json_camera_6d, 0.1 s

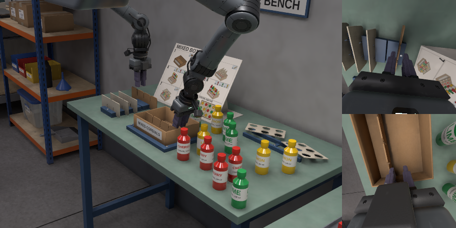R 30 45 1617, -24 77 59, 79 -20 58, 24. L -145 -144 1985, -3 93 37, 79 -20 58, 21. Base. Camera 704, 3 -93 -37
{"right": {"position": [0.030, 0.045, 1.617], "rotation": [-0.564, -0.606, 0.561, 0.791, -0.203, 0.577], "gripper": 0.024}, "left": {"position": [-0.145, -0.144, 1.985], "rotation": [-0.610, -0.307, 0.730, 0.792, -0.203, 0.576], "gripper": 0.021}, "base": [0.000, 0.000, 0.000]}

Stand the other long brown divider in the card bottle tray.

{"right": {"position": [0.030, 0.045, 1.616], "rotation": [-0.564, -0.606, 0.561, 0.791, -0.202, 0.577], "gripper": 0.024}, "left": {"position": [-0.145, -0.118, 1.995], "rotation": [-0.610, -0.304, 0.732, 0.792, -0.210, 0.573], "gripper": 0.021}, "base": [0.000, 0.000, 0.000]}
